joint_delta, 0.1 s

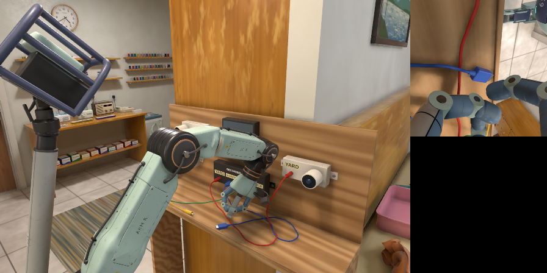R joints 9 19 77 14 95 -154, 452 -10 888, -36 27 -89, -72 53 45, 18, tips 0 16 119, 15 9 132, -15 9 132. Torso joints 53. Base. Camera -190 -503 1393, 71 66 -27, 68 -74 -3

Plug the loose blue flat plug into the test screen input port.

R500500500500500500509t500513483i500500500m500500500 B500500500
